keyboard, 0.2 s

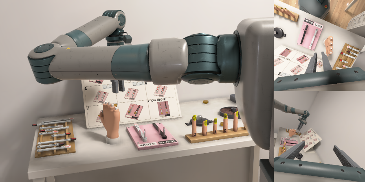R 517 155 1238, -90 7 44, 38 -40 84, 128. L -83 309 1194, 1 100 0, -73 1 -69, 20. Camera 498, -1 26 97, 100 4 0

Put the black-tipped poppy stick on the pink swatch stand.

L> a45 f3 w17 q8
